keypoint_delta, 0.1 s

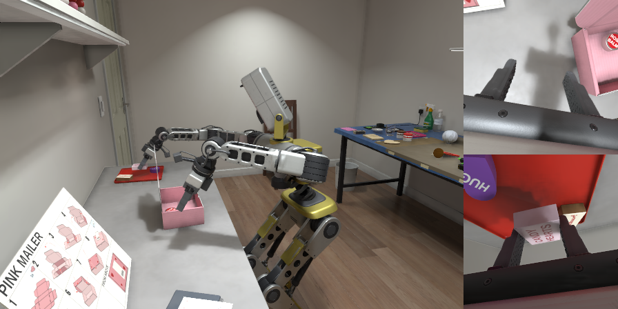R -496 528 1560, -60 80 -6, 10 0 -100, 47. L -161 430 900, -49 87 8, 17 0 99, 66. Base. Camera 1390, -1 29 96, 100 2 0

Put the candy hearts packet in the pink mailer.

R538487466507505493509506502 L500500500 B500500500
